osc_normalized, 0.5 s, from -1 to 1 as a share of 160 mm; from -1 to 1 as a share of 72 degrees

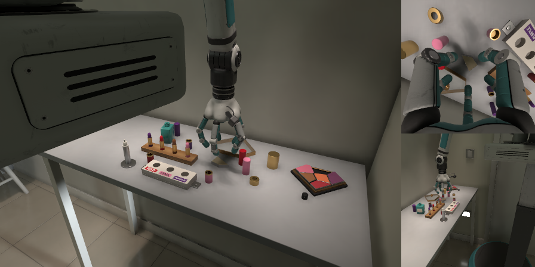R 533 102 79, 0 -1 -100, 7 100 -1, 74, tips 0 -45 147, 42 -14 147, 27 37 146, -27 36 146, -43 -14 147. Base. Camera -13 -269 454, 68 57 -46, 63 -77 -1

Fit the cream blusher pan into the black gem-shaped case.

[-0.029, 0.084, -0.001, 0.001, 0.002, -0.044, 0.06, 0.000, 0.000, 0.000, 0.000, 0.000, 0.000, 0.000, 0.000, 0.000, 0.000, 0.000, 0.000, 0.000, 0.000, 0.000, 0.000, 0.000, 0.000]
